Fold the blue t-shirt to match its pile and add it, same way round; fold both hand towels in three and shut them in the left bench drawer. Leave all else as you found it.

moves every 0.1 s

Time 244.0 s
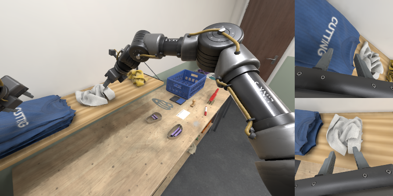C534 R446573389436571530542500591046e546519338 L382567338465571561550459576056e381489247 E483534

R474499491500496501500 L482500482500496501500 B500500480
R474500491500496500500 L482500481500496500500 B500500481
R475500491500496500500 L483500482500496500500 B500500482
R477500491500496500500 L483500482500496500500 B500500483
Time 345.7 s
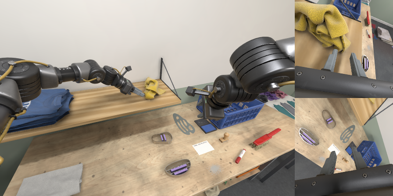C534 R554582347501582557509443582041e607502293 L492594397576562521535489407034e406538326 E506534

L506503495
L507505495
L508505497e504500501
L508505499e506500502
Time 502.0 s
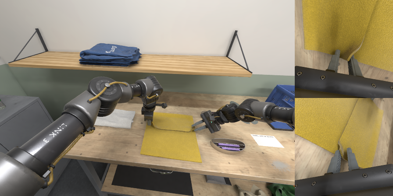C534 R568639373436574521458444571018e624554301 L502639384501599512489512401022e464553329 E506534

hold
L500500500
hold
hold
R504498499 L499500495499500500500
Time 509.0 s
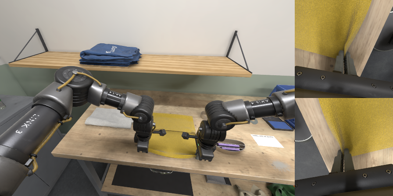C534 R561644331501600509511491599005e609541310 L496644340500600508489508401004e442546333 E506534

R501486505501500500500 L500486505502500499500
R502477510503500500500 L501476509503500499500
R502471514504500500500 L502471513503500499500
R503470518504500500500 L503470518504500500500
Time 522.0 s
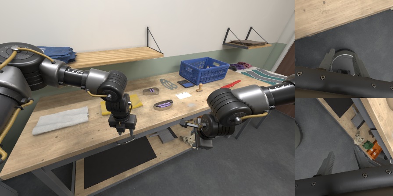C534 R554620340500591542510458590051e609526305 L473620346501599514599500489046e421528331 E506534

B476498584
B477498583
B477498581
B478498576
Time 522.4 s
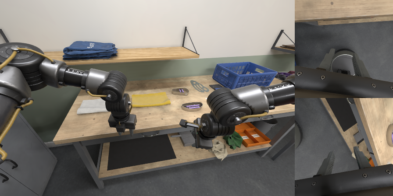C534 R554620340500591542510458590051e609526306 L473620346501599514599500489046e420528330 E506534

B480499570
L501500500 B482499564
B483499556
B486499547
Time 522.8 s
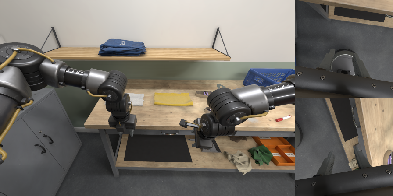C534 R554620340500591542510458590051e608526306 L473620346501599514599500489046e419529329 E506534

B489499536
R502501500 L502500500 B493500526
R502501500 B496500515
R503501500 L503500501500501500500
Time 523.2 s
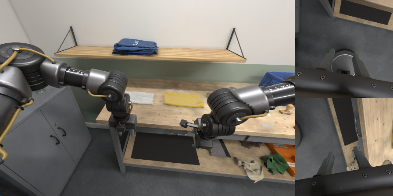C534 R554620339500591542510458590051e607526307 L474620346501599514599500489046e418529327 E506534

hold
hold
hold
hold
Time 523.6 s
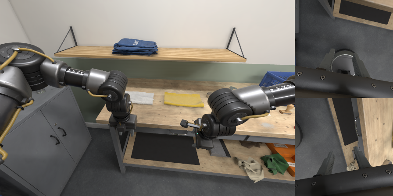C534 R554620339500591542510458590051e606526307 L474620346502599514599500488046e417529327 E506534

hold
hold
hold
E490510
E471529
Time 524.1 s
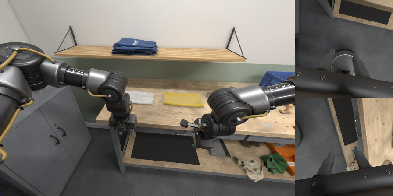C535 R553620340500591542510458590051e606526308 L473620346501599514599500489046e417528327 E505535

E454546
E454546
hold
hold
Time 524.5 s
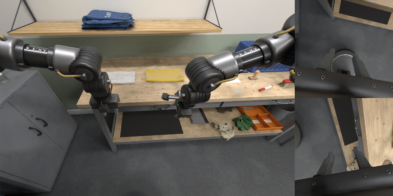C544 R533616349492591542494458591051e591523327 L453616341499599514600500506046e401525312 E495545

hold
hold
hold
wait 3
R500502500 L500499500
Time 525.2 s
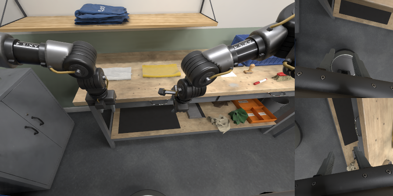C545 R531616350492591542492458590051e589522328 L451616340499599514600500508046e400524311 E494546

R500505500e500505500 Le500501498
R500509500e500509500 Le500503497
R500511500e500511500 Le499504497
R500512500e500513500 Le499504496
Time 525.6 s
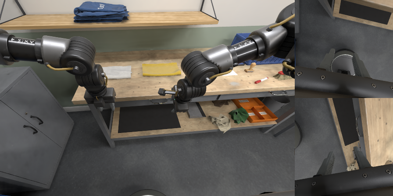C545 R531616350492591541492458590051e589522328 L451612340499599514600500508046e399522310 E494546

R500515500e500516500 Le499505495
R500518499e500518500 Le500506494
R500519500e500519500 Le500506494
R500520500e500520500 L500499500e500507494
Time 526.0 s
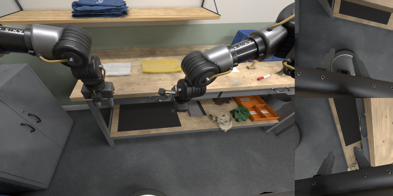C545 R531616350492591541492458590051e589521329 L451604340499599514600500508046e399516308 E494546

R500521500e500522500 Le500507493
R500522500e500523500 Le500508493
R500523500e500523500 Le500508493
R500522500e500522500 Le500508493
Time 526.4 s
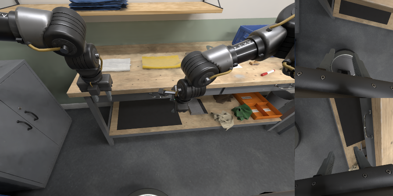C545 R531616350492591542492458590051e589521329 L451595340499599514600500508046e399510305 E494546

R500522499e500522500 Le501509493
R500520499e500520499 L500500500e501509493
R500519500e500519499 Le501508493
R500517500e500517500 Le501507494
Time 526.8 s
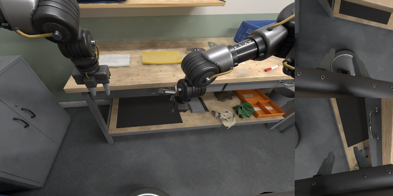C546 R531616350492591541492458590051e589521328 L451586340499599514600500508046e399505302 E494546

R500514500e500515500 Le501506495
R500512500e500513500 L500501500e501506496
R500510500e500511500 Le501505497
R500508500e500507500
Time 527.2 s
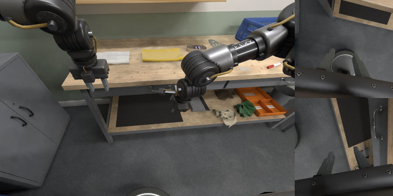C546 R531616350492591541492458590051e589522328 L451581340499599514600500508046e400503300 E494546

Re500504500
hold
hold
hold
R499502506504499501490
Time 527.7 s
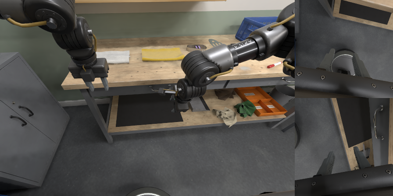C545 R531616350491591542492458590051e589522328 L451581340499599514600500508046e400502300 E494546

R498504513508499502500
R497507521513498503500
R496508527516497503500
R495509530518497504500
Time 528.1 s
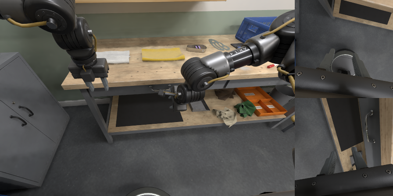C545 R530618358487582555492443582041e590528330 L451581340499599514600500508046e400502300 E494546

R495510531519497504500
R494511531519497504500e514536502
R494511531519497504500e518538500
R495512531518498504500e523540496
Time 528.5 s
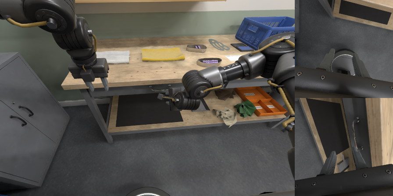C545 R527623371480564574492424564041e595542331 L451581340499599514600500508046e400502300 E494546

R495512530516498503500e526543494
R496513529515499502500e518538495
R497512528514499502500e501525499 Le500500500
R497510524512499502500
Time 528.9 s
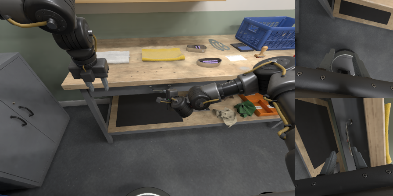C545 R525629383477547585494412547041e600557330 L451581340499599514600500508046e400502300 E494546

R496507520511499502500
R497504513508499502500
R498502506
hold
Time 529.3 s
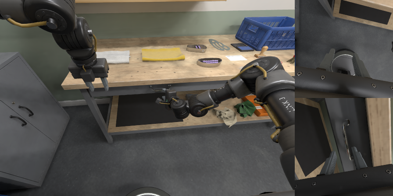C546 R524631389476538589496407538041e594558332 L451581340499599514600500508046e400502300 E494546

hold
hold
R499497500
R499494501499500500500
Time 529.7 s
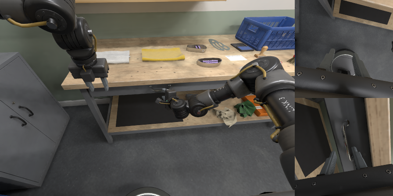C546 R524630389475537589496407538041e594558332 L451581340499599514600500508046e400502300 E494546

R498493502
R497493503498500500500
R497496505
R498499507499500499500
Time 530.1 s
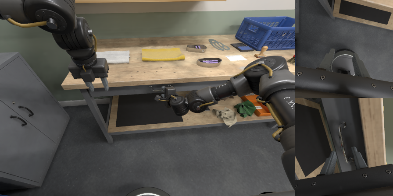C545 R523628390475539589496408540041e596557332 L451581340499599514600500508046e400502300 E494546

R498503508499500499500
R497504509499500500500
R498505508
R498505507
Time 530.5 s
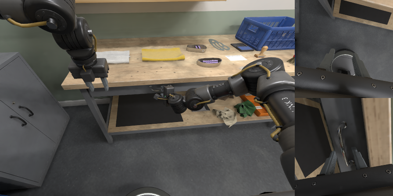C545 R522630394476540588495409541041e594559332 L451581340499599514600500508046e400502300 E494546

hold
hold
hold
R501499500500500500460
hold
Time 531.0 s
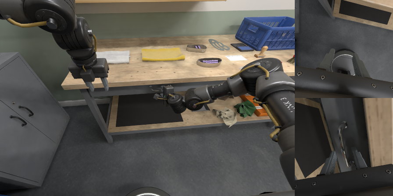C545 R522630395476540588495409541037e594559332 L451581340499599514600500508046e400502300 E494546

hold
hold
R500500500
hold
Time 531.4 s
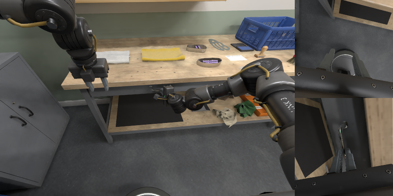C545 R522630394475541588495409541008e594559332 L451581340499599514600500508046e400502300 E494546

hold
hold
L500501501
R500501501
hold
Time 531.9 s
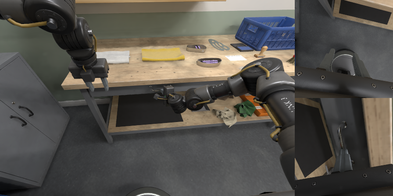C545 R522630394476540588495409540000e594559332 L451581340499599514600500508046e400502300 E494546

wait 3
R500501501500500500534
hold
R500500500
hold
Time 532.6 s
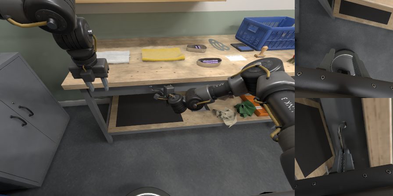C545 R522630394476540588495409540012e594559332 L451581340499599514600500508046e400502300 E494546

R500500499
hold
hold
hold
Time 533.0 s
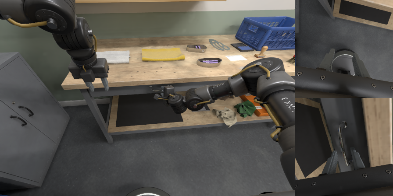C545 R522630394476540588495409540034e594559332 L451581340499599514600500508046e400502300 E494546

hold
R500501501
R499501503
R498502506
R498503508501500500500
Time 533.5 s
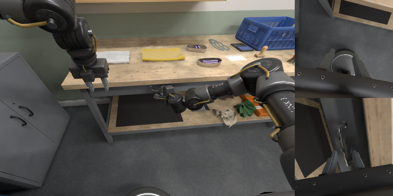C545 R521630395476540588496409541034e594559332 L451581340499599514600500508046e400502300 E494546

R498504508
R498504508
R498503506
R499502504501500500500
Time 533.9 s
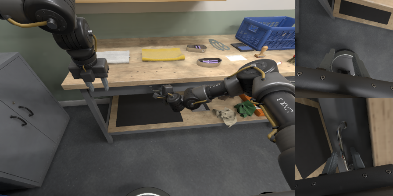C545 R521632398476540589496408540034e592561333 L451581340499599514600500508046e400502300 E494546

R499501502
hold
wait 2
R500500500500500500466
hold
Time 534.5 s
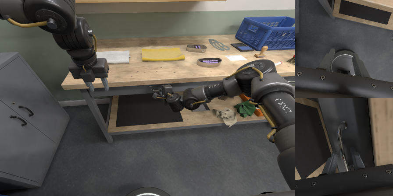C545 R520632399476539589496408539034e591561333 L451581340499599514600500508046e400502300 E494546

hold
hold
hold
hold
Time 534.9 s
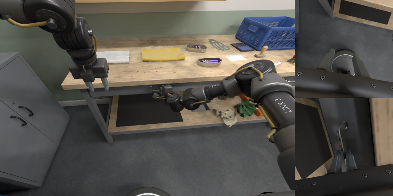C546 R520632399476539589496408539012e591561333 L451581340499599514600500508046e400502300 E494546

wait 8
R501499497
R501499494
R501499489499500500500
R502500483
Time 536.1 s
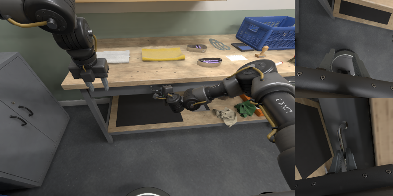C546 R521632397476539589496408540012e592561332 L451581340499599514600500508046e400502299 E494546

R502500479
R502500478498500499500
R503501479
R502501482498500499500 L500499499
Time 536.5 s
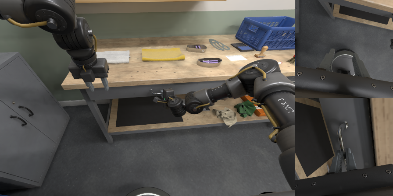C546 R521633390476541588495409541012e593560332 L451581340499599514600500508046e400502300 E494546

R502501484498500499500
R502501484497500499500
R502501486
R502500489498500500500
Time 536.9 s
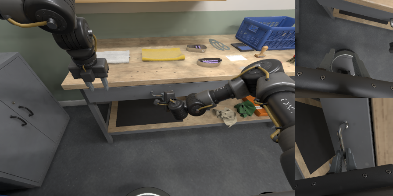C546 R522633385476543587495410543012e595560331 L451581340499599514600500508046e400502300 E494546

R501500493
hold
hold
hold
R501501492498500499500
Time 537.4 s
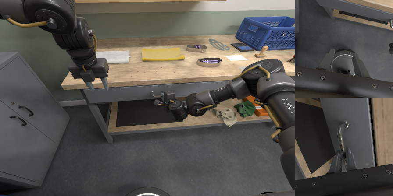C546 R522633384476544587495410544012e596560331 L451581340499599514600500508046e400502300 E494546

R502501486496500499500
R502502477493500499500
R503503472491500499500
R503503470490500499500
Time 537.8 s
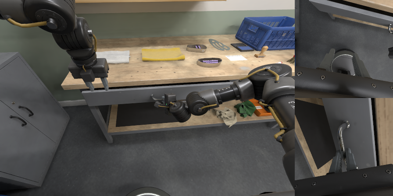C546 R523633376477552583494415552012e600562329 L451581340499599514600500508046e400502300 E494546

R503503471490500498500
R503503472490500498500
R503503473490500498500
R503504473489501498500
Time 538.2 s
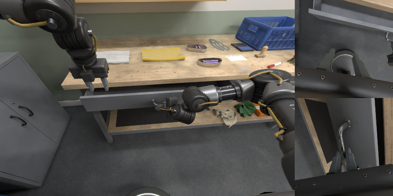C546 R524633365479563575493422563012e600566329 L451581340499599514600500508046e400502300 E494546

R503504472489501498500
R503504472488501498500e476482510
R503504472488500498500e476474510
R503504471488501497500e477471509 Le501500499
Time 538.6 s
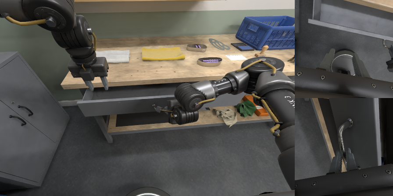C546 R526631355482573566492432573012e591557333 L451579340499599514600500508046e400501299 E494546

R503504469488501497500e478472506
R503505470488501497500e482472504 Le499496502
R503505470488501498500e483473502
R504505469487501497500e485474501
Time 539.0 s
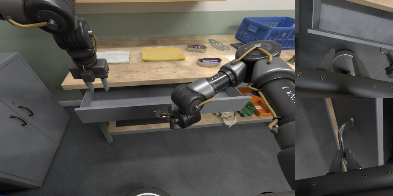C545 R527634344486583554490444582012e582547335 L451581340499599514600500508046e400503300 E494546

R504505470487501497500e487476500
R503505475489501498500e491485500
R503504480491501499500
R502504489
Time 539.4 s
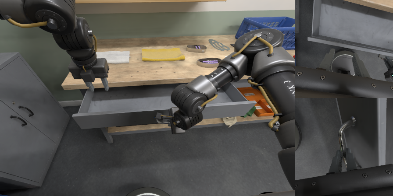C545 R528634335488589544489455589012e578539335 L451581340499599514600500508046e400502300 E494546

hold
R501504497
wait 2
R501504494497500500500
R502504491496501499500
R502504486494501499500
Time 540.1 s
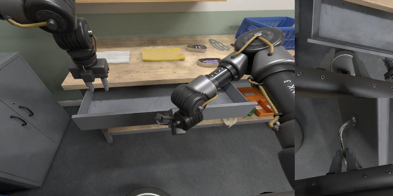C546 R528634333489590542489457590012e577539335 L451581340499599514600500508046e400502300 E494546

R503503483493501499500
R503503482493500499500
R503503483493500499500
R502503485494501499500
